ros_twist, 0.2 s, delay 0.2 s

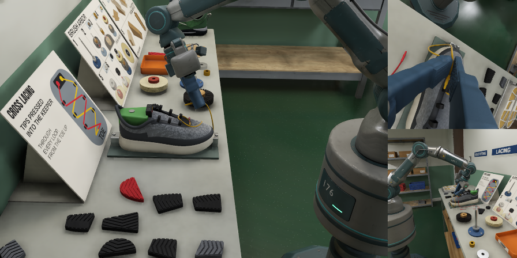R 502 -244 972, -28 45 -85, 18 89 42, 3. Base. Camera 849 650 1502, -29 -79 -54, -94 34 2

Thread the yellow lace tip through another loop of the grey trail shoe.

twist: {linear: {x: 0.074, y: 0.081, z: -0.027}, angular: {x: 0.00, y: 0.00, z: 0.00}}
gripper: {position: 0.000}
cmd_vel: {linear: {x: 0.000, y: 0.000}, angular: {z: 0.00}}
